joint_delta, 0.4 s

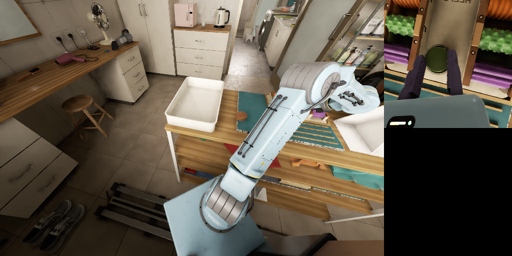R joints 63 38 -37 85 53 83 50, 238 -607 84, 70 -25 -67, -34 -94 0, 34. Torso joints 327. Base. Camera 11 151 493, 60 -28 -75, -43 -91 0

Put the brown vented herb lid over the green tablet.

R500500500500500500500512 B500500500
